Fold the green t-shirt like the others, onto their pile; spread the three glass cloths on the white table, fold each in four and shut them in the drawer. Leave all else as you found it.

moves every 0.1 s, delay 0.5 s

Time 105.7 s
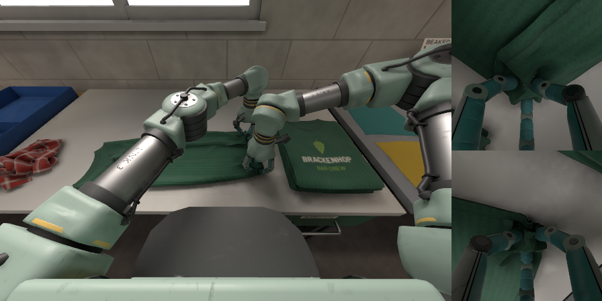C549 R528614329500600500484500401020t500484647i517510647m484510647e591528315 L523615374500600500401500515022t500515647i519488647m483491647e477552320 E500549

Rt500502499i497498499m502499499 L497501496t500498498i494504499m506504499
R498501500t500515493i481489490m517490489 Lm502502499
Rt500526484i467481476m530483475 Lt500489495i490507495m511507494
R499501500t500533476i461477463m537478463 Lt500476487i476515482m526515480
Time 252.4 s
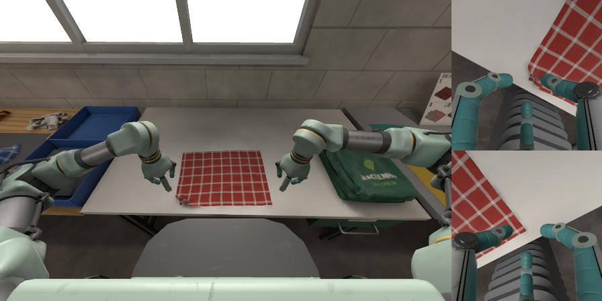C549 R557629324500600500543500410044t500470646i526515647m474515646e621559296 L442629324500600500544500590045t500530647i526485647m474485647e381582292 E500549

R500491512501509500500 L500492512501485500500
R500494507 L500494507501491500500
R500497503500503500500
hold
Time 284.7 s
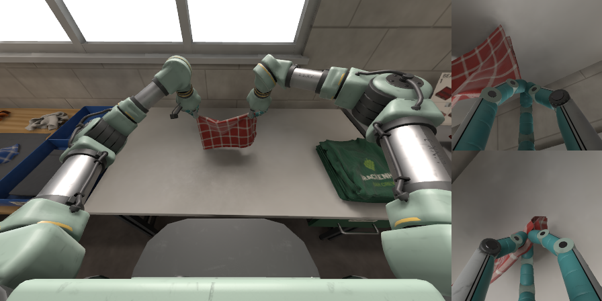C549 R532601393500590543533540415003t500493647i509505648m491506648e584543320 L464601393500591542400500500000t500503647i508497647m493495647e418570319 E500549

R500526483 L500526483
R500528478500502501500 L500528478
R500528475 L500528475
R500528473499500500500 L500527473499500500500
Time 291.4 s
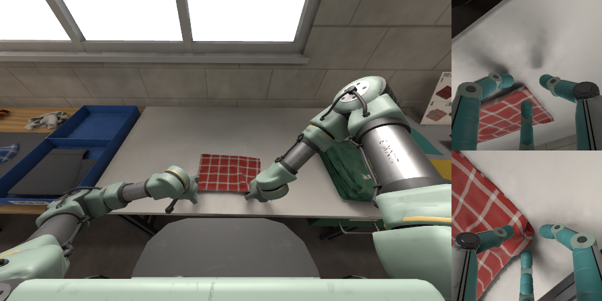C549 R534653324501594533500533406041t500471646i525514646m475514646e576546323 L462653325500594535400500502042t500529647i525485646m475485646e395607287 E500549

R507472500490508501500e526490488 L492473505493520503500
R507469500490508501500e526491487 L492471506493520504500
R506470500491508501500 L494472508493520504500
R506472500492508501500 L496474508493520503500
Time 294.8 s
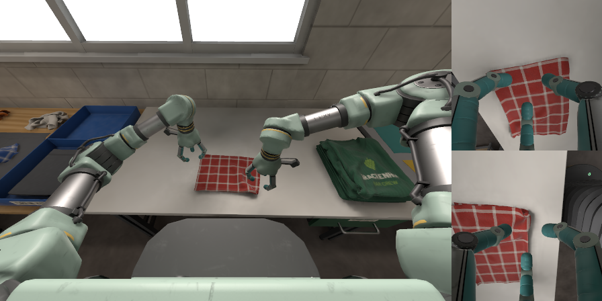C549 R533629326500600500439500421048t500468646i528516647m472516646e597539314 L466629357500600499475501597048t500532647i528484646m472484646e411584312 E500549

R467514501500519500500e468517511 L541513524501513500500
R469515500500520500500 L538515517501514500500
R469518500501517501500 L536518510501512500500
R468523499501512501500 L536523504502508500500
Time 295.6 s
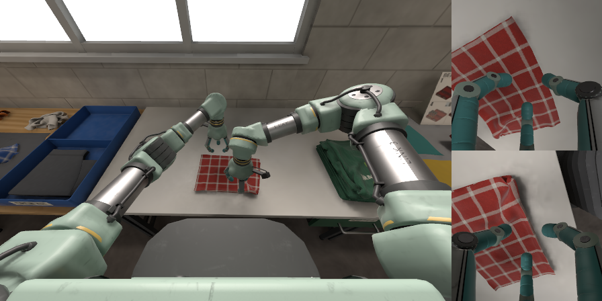C549 R512638327501600499415500448048t500468646i528516647m472516646e577549323 L492638375500600498500502600048t500532647i528484646m472484646e448586319 E500549

hold
hold
R499500498 L499499497
hold
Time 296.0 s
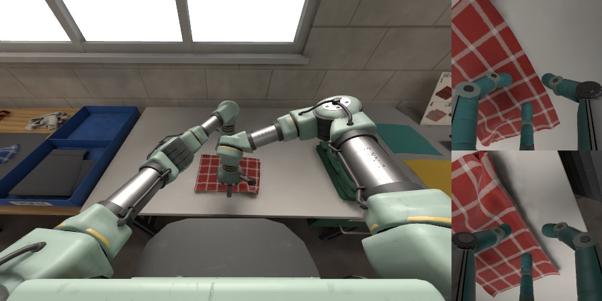C549 R503646327500600500411500455048t500468646i528516647m472516646e567557324 L503647376500600499505501600048t500532647i528484646m472484646e462585318 E500549

hold
R500504499 L499503498
R500510499 L499509498
R500515499 L500514498
R500517499 L499517498
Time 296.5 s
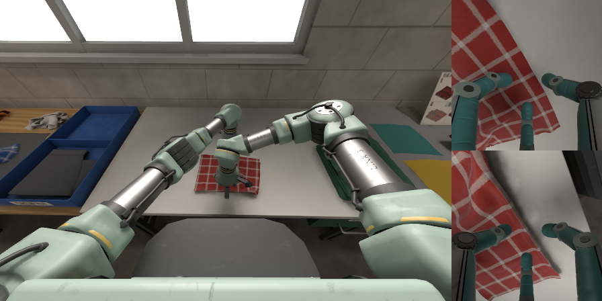C549 R501649327500600500411500455048t500468646i528516647m472516646e565560325 L504649376500600500506500600048t500532647i528484646m472484646e466585317 E500549

R500515499 L499515497
R500513499 L499512497
R499509499 L498507497
R499506499 L498505497e508498499
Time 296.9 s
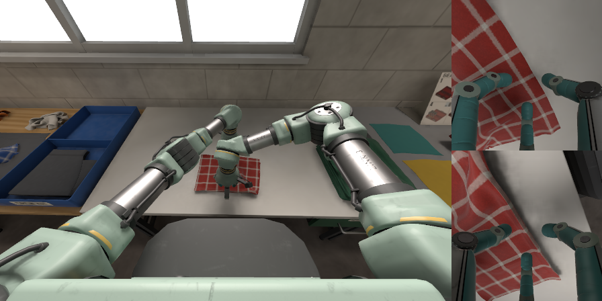C549 R501651327500600500411500455048t500468646i528516647m472516646e564562324 L504651377500600500506500600048t500532647i528484646m472484646e468585317 E500549

Le505499500
hold
Lm500499501
Rm500501501
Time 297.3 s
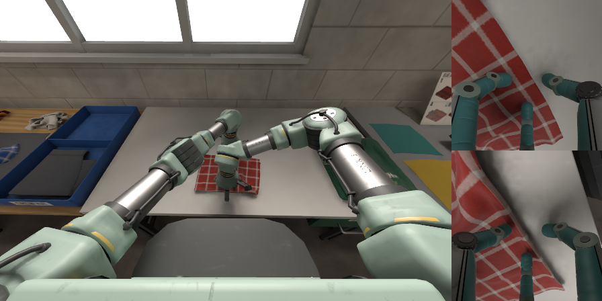C549 R502656327500600500411500455048t500468646i528516647m472516646e564566324 L505657377500600499506501600048t500532647i528484646m472484646e471584316 E500549

Li501500501
hold
Rt500504500i496498500m504498500 Lt500495500i497502501m504502501
R500501499 L498501495i496502500
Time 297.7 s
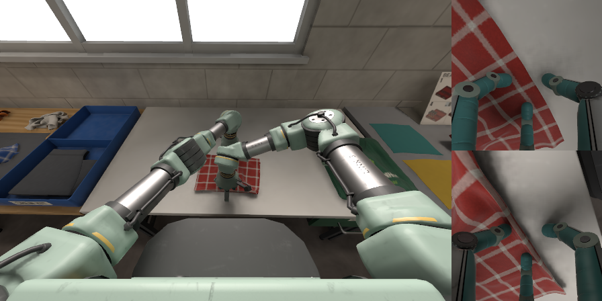C549 R501657328500600500411500455048t500468646i528516647m472515646e564566325 L505657377500600500506500600048t500532647i527484646m472485646e472584316 E500549

R500501500t500504500i496498500m504498500 Lt500495500m504502500
Rt500504500i496497500m504498500 L498502494t500495500i496502500m505503500
R500501500t500504500i496497500 Lt500495500i496502500
R500501500t500504500i496498500m504498500 L498501494t500495500i496502500m504502500
R500501501t500504500i496498500 L497501494t500495500i496502500m504502500
Rt500504501i496498500m503498501 L497501494t500495500i496502500m504502500
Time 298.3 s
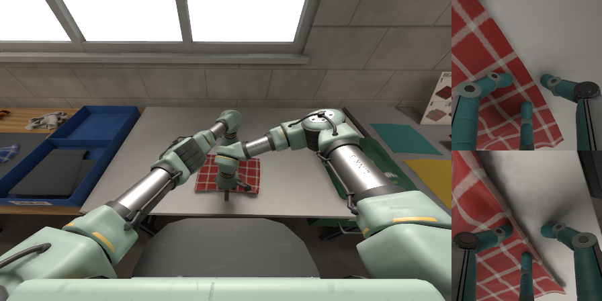C549 R501657328500600500411500455043t500471646i526515647m475514646e564566325 L505657377500600500506500600043t500528647i526485647m474485647e472584316 E500549

R500500501t500504501i496498500m503498501 Lt500495500
Rt500504501i496498500m503498501 L498501494t500495500i497502501m503502501
R501501501t500505500i496497500m504498500 Lt500495500i497502501m503501501
Rt500505500i496497500m505497500 L498501494t500495500i497502501m503501501
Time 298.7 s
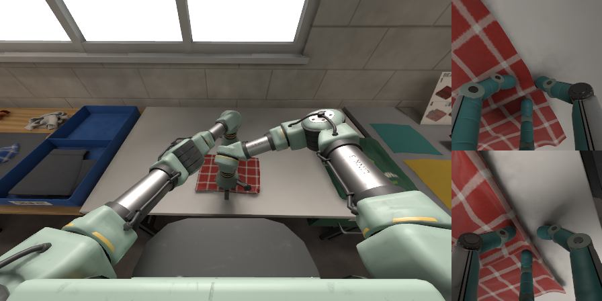C549 R501657328500600500411500455034t500475646i521512647m478513646e564566324 L505657377500600500506500600032t500523647i522487646m479488646e470585316 E500549

R501501501t500505500i495497500 Lt500495500i496502500m504502500
R500501501t500505500i495498500m504497500 L498501495t500495500i496502500m504502500
R500501501t500505500i495498500m504497500 L498501495t500495500i496502500m504502500
R500501501t500505500i495497500m504497500 L498501495t500495499i496502500m504502500
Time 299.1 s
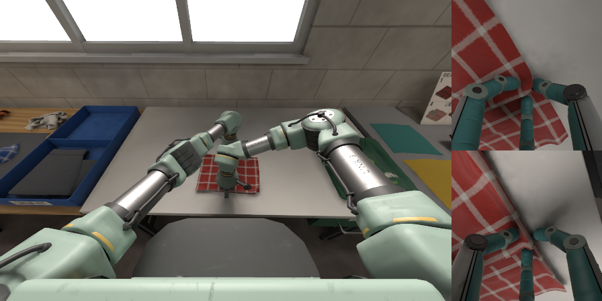C549 R501656329500600500411500455024t500480647i517510647m482511647e564566324 L504657376500600500506500600022t500517647i518490646m483491646e468587316 E500549

R500501501t500505500i495497500m505497500 L498502494t500494499i495502500m504502500
Rt500506499i494496499m505496499 Lt500494500i495502500m505502500
R500502501t500501499i493496498m505496499 Li499500500m505502500
Ri493495498m501498499 L499502495t500495498i495502498m505502498
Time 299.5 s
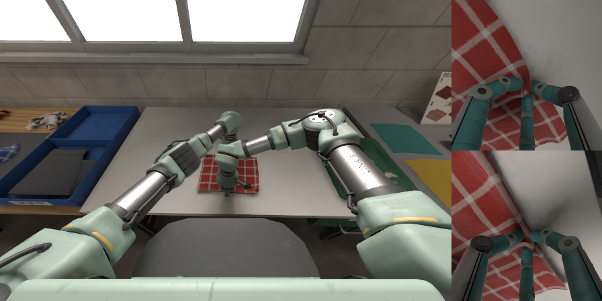C549 R501656329500600500411500455013t500486647i512507647m486508647e564566324 L504657375500600500506500600012t500511647i515492646m487493646e467588316 E500549

Rt500508496i490493494m508494495 Lt500486492i483509491m517509491
Rt500517492i480489486m518489488 Lt500478486i474515483m525514482
Rt500524486i472484477m526485480 Lt500475484i472516479m529516478
Ri472483476m527484479
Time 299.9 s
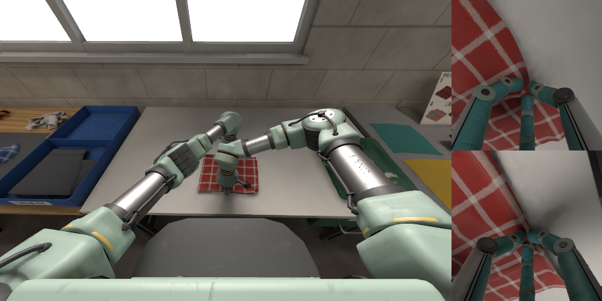C549 R501656330500600500411500455006t500490647i509506648m489507647e564566325 L504656375500600500506500600007t500508648i513494647m489495647e466589316 E500549

hold
Rm526484480
hold
hold
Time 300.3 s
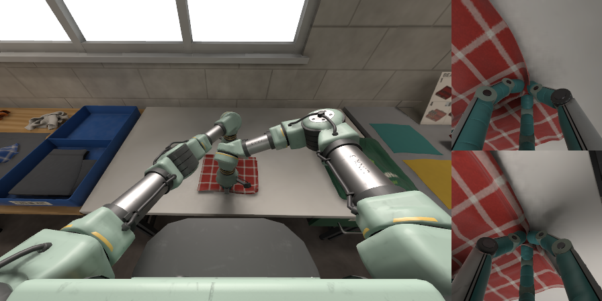C549 R501656330500600500411500455003t500491647i507505648m491506646e564566325 L504656374500600500506500600003t500506648i511494647m490495647e465589316 E500549

R500497499 L499498496
R500493499 L498493496
R500485499 L499486497
R500478499 L499478497
R500474498e502480502 L499473498
R500474498 L499473497
R500477498 L499476497
R500482499 L499481497
R500488499
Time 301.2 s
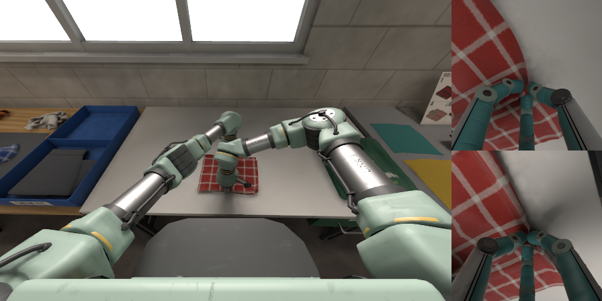C549 R501655330500600500411500455003t500491647i507505648m491506646e564565324 L504655374500600500506500600003t500506648i510494647m491494647e464589315 E500549

L499493498
hold
hold
hold
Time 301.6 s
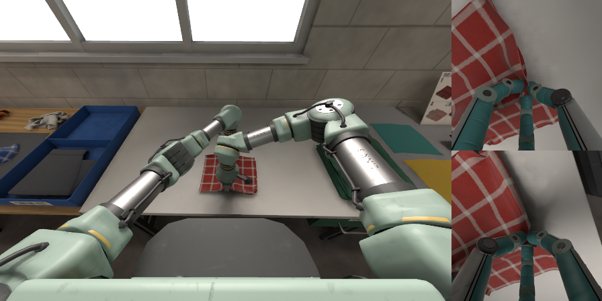C549 R502647330500600500411500455003t500491647i507505648m491506646e565558325 L504648374500600500506500600003t500506648i510494647m491494647e462588317 E500549

hold
hold
hold
L498498497
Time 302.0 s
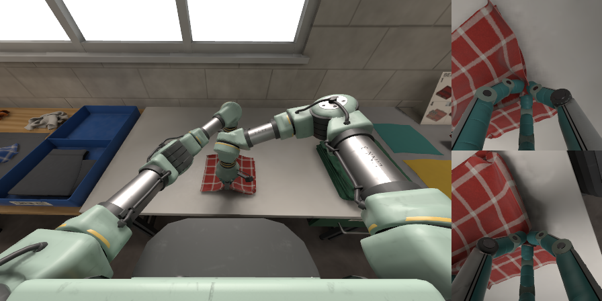C549 R502645330500600500411500455003t500491647i507505648m491506646e565556325 L504645373500600500506500600003t500506648i510494647m491494647e461587317 E500549

hold
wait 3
R500492499 L500491498
R500484499 L500483498
R500472499 L500471498
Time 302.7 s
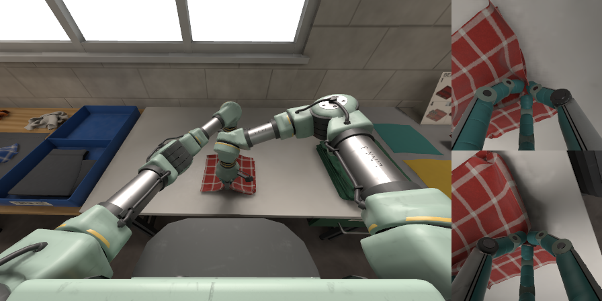C549 R502645330500600500411500455003t500491647i507505648m491506646e565556325 L504645373500600500505500600003t500506648i510494647m491494647e461587317 E500549

R500463499 L499463498
R499457499 L499457497
R499455499 L499455497
R499455499 L499454498
R500456499500499500500 L499455498500499500500
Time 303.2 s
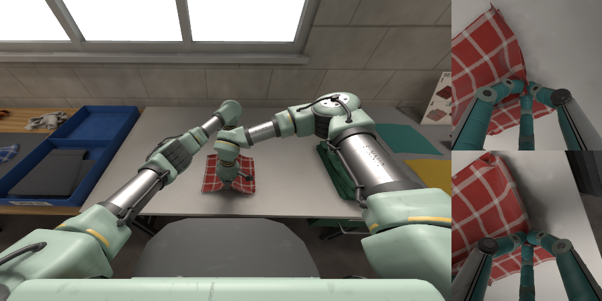C549 R502642330500600500411500455003t500491647i507505648m491506646e565555325 L504642373500600500506500600003t500506648i510494647m491494647e461587317 E500549

R502465499501495499500 L496464499500494499500
R504475501502490498500 L493474500501489499500
R508486502502485497500 L488485501502485498500
R512492505502482497500 L484491502503482497500
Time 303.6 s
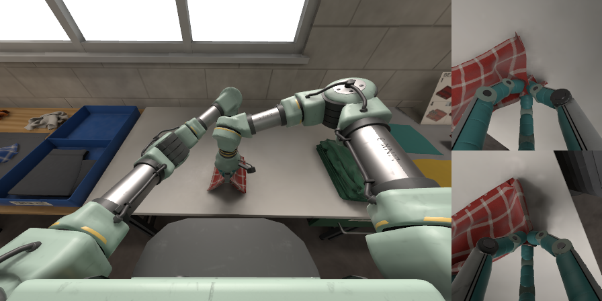C549 R502627330500600500411500455003t500491647i507505648m491506646e567544324 L504627373500600500506500600003t500506648i510494647m491494647e459580320 E500549

R515495506503480497500 L481495501503481497500
R515496507503480497500 L480496501503480497500
R514496508503480497500 L481496500503480497500
R513496508503480496500 L483495499503480497500
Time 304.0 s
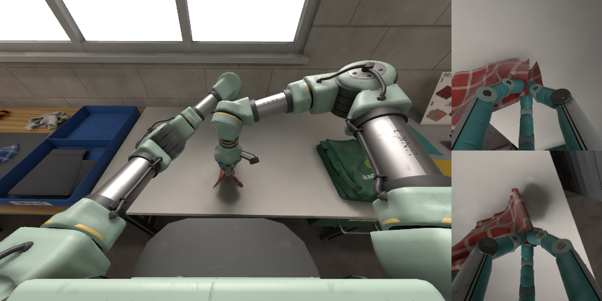C549 R502618330501600501414501449003t500491647i507505648m491506646e568538324 L503619374501600501498499600003t500506648i510494647m491494647e457576322 E500549

R512495509503480496500 L484495498503480497500
R512495509503480496500 L484495498503480497500
R512496510503480497500 L484495497503480496500
R512496511503480497500 L485495496503480496500
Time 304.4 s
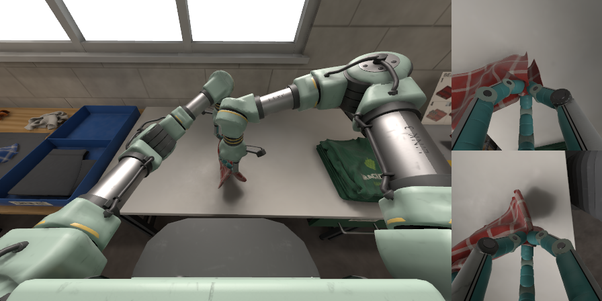C549 R507617333504600505427506432003t500491647i507505648m491506646e570534322 L497617375503600505477496597002t500505648i510494646m491494647e450576322 E500549

R511496512504480497500 L485495495502480497500
R511495513504480497500 L486495495502481497500
R510495513504480497500e503491497 L487495494503481497500
R510495514503480497500 L487495494503480497500
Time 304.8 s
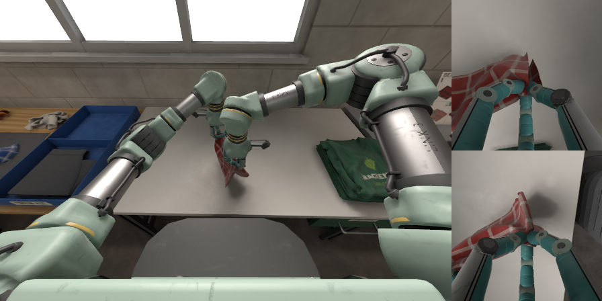C549 R511616336506599509445511417003t500491647i507504648m491506646e572531321 L492616375505599509456494590002t500505648i509494646m492494647e442578322 E500549

R509495515503480497500 L488496493503480497500
R509496515503481497500 L488496492503480497500
R508496516503481497500 L489496492503480497500
R507495516504480497500 L490495491503480497500e487504496
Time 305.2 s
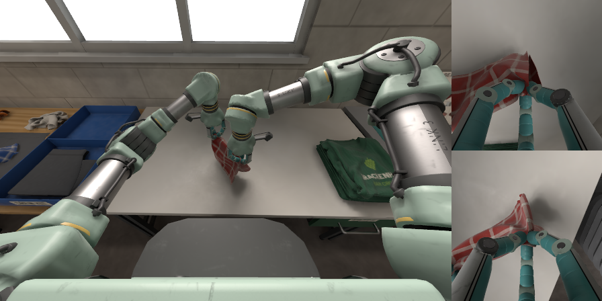C549 R515615341507599514465515408003t500491647i507504648m491506646e574529320 L488615374507599513437494577002t500505648i509494646m492493647e435578321 E500549

R506495517504480496500 L491495491503480497500e488502497
R506496517503480496500 L492495490503480497500
R505496517503480497500 L492495490503480497500
R505495518503480497500 L493495490503481496500
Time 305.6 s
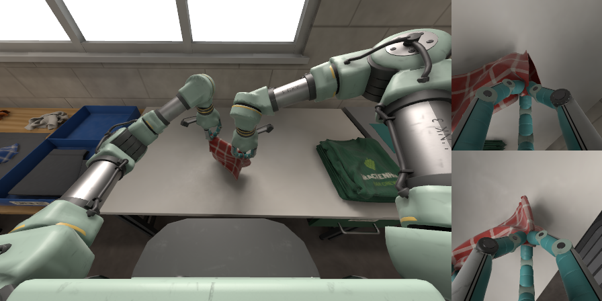C549 R518614346506598519487519403003t500491647i507504648m491505646e576526319 L484614373506598519421494561002t500505648i509494646m492493647e429578320 E500549

R504495518503480497500 L494495490503481496500m526518479
R503495518504480497500 L495495489503480497500
R502495519504480497500 L496495489502480497500
R501496518504481497500 L497496489502480497500
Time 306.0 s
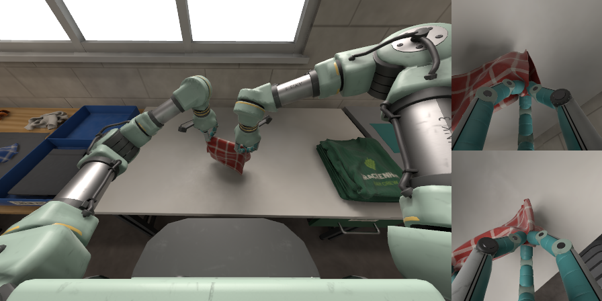C549 R520613352506597523509523403003t500491647i507505648m490505646e577524318 L481613370505597523409495542002t500505648i509494646m492493647e423578319 E500549

R501496516503484497500 L498496491502483497500
R500497512502487498500 L499497492502487498500
R500498507 L499497495501492499500
R500498503
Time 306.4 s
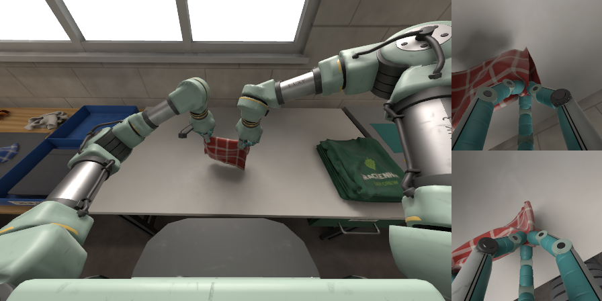C549 R521611359502596528534526410003t500491647i507505648m490505646e578524318 L479611367503596528402498518002t500505647i509494646m492493647e418576318 E500549

R500498500501498500500
hold
hold
R500499499500500500500
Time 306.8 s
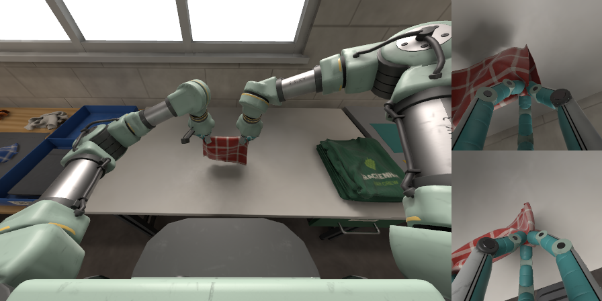C549 R521611364501595531548527416002t500491647i507505648m490505646e578524318 L478611365501595530400500502002t500505647i509494646m492493647e417574318 E500549

L500498498501500500500
hold
hold
hold
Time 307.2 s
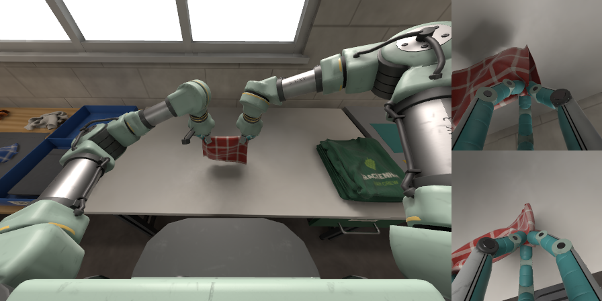C549 R521610365500595531550527418002t500491647i507505648m490505646e578524318 L478611365500595530400500500002t500505647i509494646m492493647e417573318 E500549

B500498500
B500492500
B500482500
R504499498 L503498499 B500471501
L506498499 B499461501
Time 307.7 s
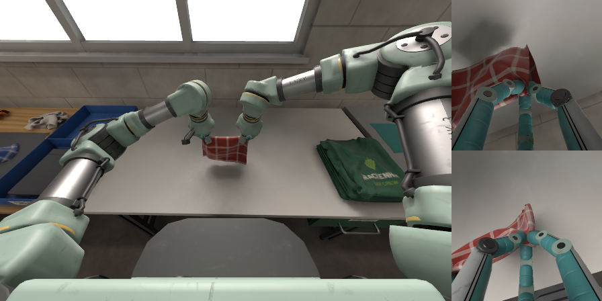C549 R521611365500595531550527418002t500491647i507505648m490505646e578524318 L478611365500595531400500500002t500505647i509494646m492493647e416573318 E500549

B499452500
B499445500
B500441501
B500438501
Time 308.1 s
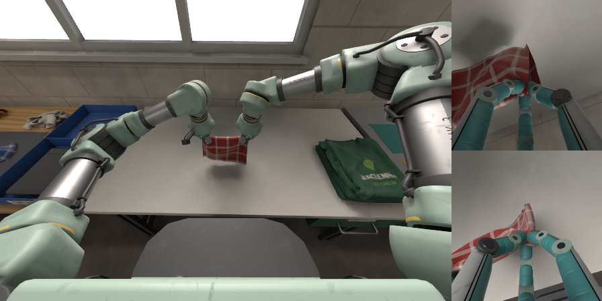C549 R522610365500595531550527418002t500491647i507505648m490505646e580524318 L479611365501595531400501500002t500505647i509494646m492493647e419573318 E500549

B499435501
B499435501
B499437500
B499441500
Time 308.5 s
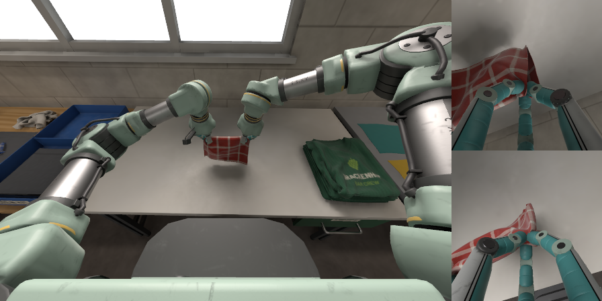C549 R522611365500595531550527418002t500491647i507505648m490505646e580524318 L479611365500595531400500501002t500505647i509494646m492493647e418573318 E500549

B499446500
B500454501
B500462501
B500471500
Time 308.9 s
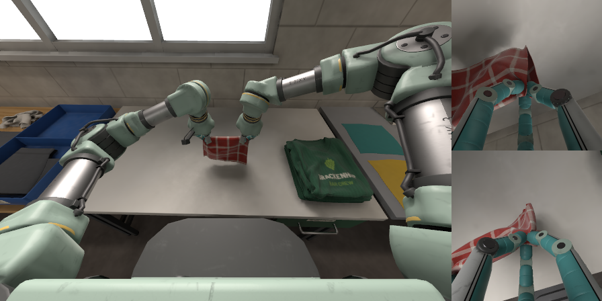C549 R521611364500595531550527418002t500491647i507505648m490505646e582524318 L478611365500595531400500500002t500505647i509494646m493493647e420573318 E500549

R496498499500500499500 B500481500
B500492500
hold
hold
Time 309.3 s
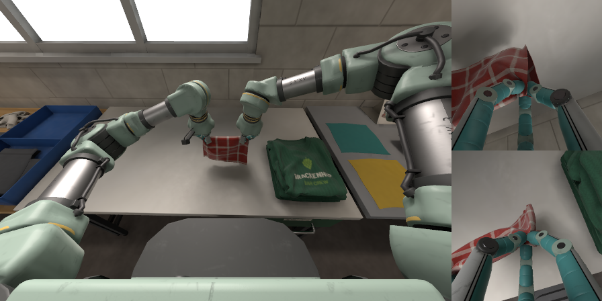C549 R520611365499595531550527418002t500491647i507505648m490505646e577524318 L477610365500595531400500500002t500505647i509494646m492493647e415573318 E500549

hold
hold
hold
hold
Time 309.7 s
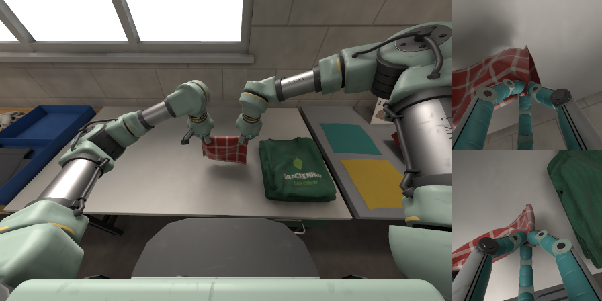C549 R520611365500595531550527418002t500491647i507505648m490505646e576524318 L477611365500595531400500500002t500505647i509494646m492493647e414573318 E500549

hold
hold
hold
hold
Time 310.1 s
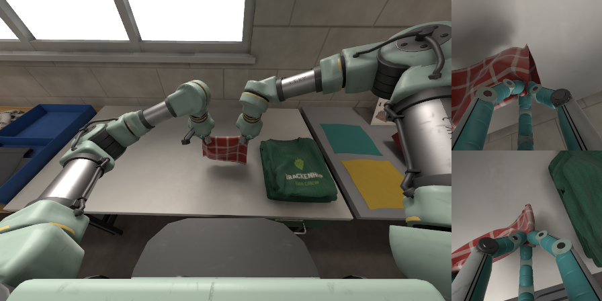C549 R521610365500595531550527418002t500491647i507505648m490505646e579524318 L478611365501595531400500500002t500505647i509494646m492493647e417573318 E500549

hold
hold
R500503501 L500503501
R500509503 L499508503
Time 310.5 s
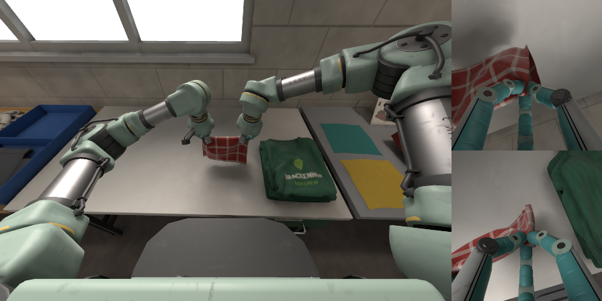C549 R521610365500595531550527418002t500491647i507505648m490505646e578524318 L478611365500595531400500500002t500505647i509494646m492493647e416573318 E500549

R499517505 L499517505
R499523506 L499523506
R498528504 L499528505
R499529501 L499528502
R499528494 L499527494
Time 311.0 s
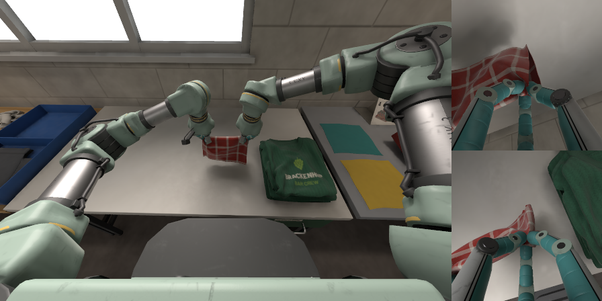C549 R521611365500595531550527418002t500491647i507505648m490505646e578524318 L478611365500595531400500500002t500505647i509494646m492493647e416574318 E500549

R499524487 L499524487
R499520479 L499520479
R500516474 L500517474e494518490
R500515472 L500515472
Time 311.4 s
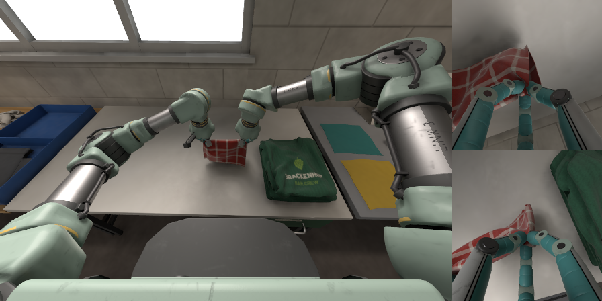C549 R521619367500595531550527418002t500491647i507505648m490505646e577529320 L477619367500595531400500500002t500505647i509494646m492493647e417579317 E500549

R500515472500501500500 L501515471
R500517472500502501500 L500516472
R500518473500503501500 L500518473
R501519474500503501500 L500519474
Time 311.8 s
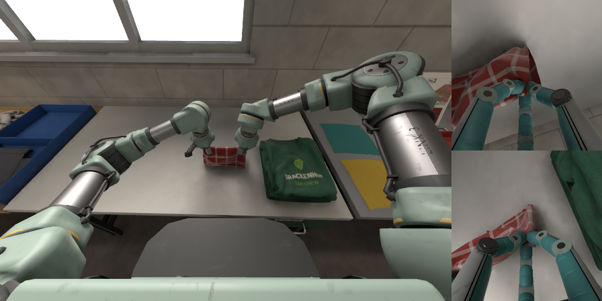C549 R520627363500595531550527418002t500491647i507505648m490505646e576534321 L477627363500595531400500500002t500505647i509494646m492493647e416585314 E500549

R500519475500503501500 L500519475
R500520474500503501500e499515502 L500519475
R500520474500503501500e498516502 L500520474
R500519474500504501500e498517502 L500519474
